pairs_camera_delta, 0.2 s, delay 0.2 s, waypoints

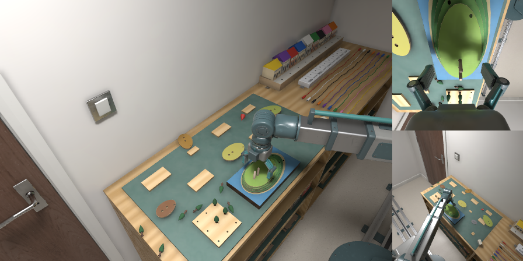R 230 146 968, 7 74 67, 71 44 -55, 96. Base. Camera 1696, -7 -73 -68

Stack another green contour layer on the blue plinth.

position x=+40 y=-107 z=+72 rotation rx=-0.5 ry=+4.6 rz=+2.5 | base forward=+0 left=+0 turn_left=+0.0
